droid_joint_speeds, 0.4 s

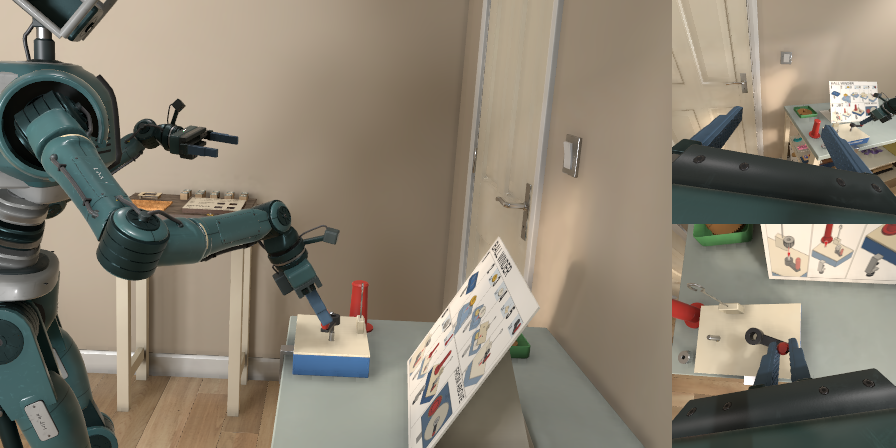R joints 36 57 -50 108 -140 68 49, 512 -301 910, 51 -2 -86, -6 -100 -1, 15. L joints -16 35 35 132 -88 49 -43, 421 307 1146, 83 -55 -7, -55 -82 -17, 110. Torso joints 461. Base. Camera 118 -1557 1363, 30 93 -21, 95 -30 5

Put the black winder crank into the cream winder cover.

[-0.02, -0.03, -0.02, -0.04, -0.05, -0.02, 0.00, 1.00, 0.00, 0.00, 0.00, 0.00, 0.00, 0.00, 0.00, 0.00, 0.000, 0.000, 0.000, 0.000]
